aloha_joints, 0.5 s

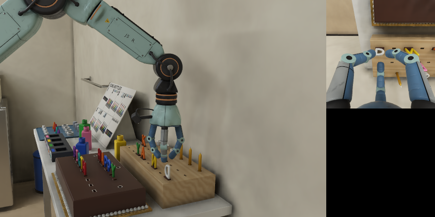R joints 16 37 84 2 55 -77, 547 -153 148, -1 1 -100, 49 87 0, 26, tips 0 -21 147, 18 10 146, -19 11 147. Torso joints 315. Base. Camera 175 -924 433, 42 89 -17, 91 -42 2
[0.274, 0.643, 1.470, 0.031, 0.961, -1.349, 0.18, 0.000, -0.021, 0.147, 0.018, 0.010, 0.146, -0.019, 0.011, 0.147, 0.315, 0.000, 0.000, 0.000]

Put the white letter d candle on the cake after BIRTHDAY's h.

[0.276, 0.661, 1.468, 0.030, 0.939, -1.351, 0.19, 0.000, -0.021, 0.146, 0.017, 0.010, 0.146, -0.019, 0.011, 0.147, 0.315, 0.000, 0.000, 0.000]
